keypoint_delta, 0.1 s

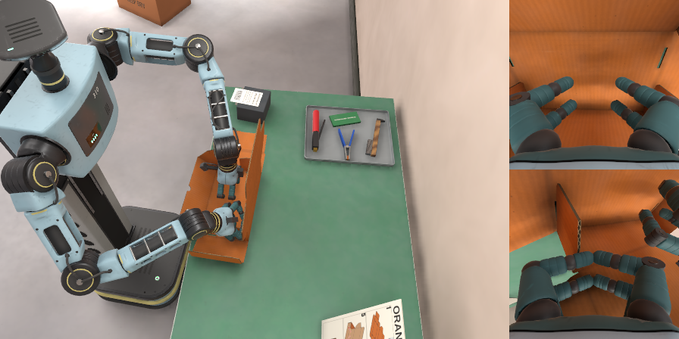R -45 1129 587, 55 72 43, -14 -43 89, 0, tips 19 -7 106, 19 6 108, -19 6 108, -19 -8 107. L -88 1168 724, 1 100 -4, 17 4 98, 52, tips 18 35 120, 19 -34 120, -19 -33 119, -19 32 119. Base. Camera 1220, 0 82 57, 100 0 0

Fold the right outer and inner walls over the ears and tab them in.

R500504500501501496500497504t500504497i500490491m500490491r500510492 L490460525500504451504491485t500490490i500509490m500508490r500492491 B500500500
